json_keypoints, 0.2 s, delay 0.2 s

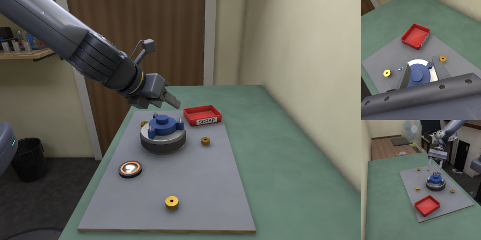R 618 -82 133, 65 39 -65, 63 -76 17, 50. Camera 496 -613 365, 25 85 -46, 95 -30 -3
{"arm": {"points": [540.3, -128.3, 212.0, 596.2, -55.0, 127.4, 640.2, -108.5, 139.4]}}

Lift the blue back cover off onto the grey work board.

{"arm": {"points": [519.1, -117.3, 206.6, 586.1, -45.6, 129.1, 617.6, -108.6, 130.0]}}
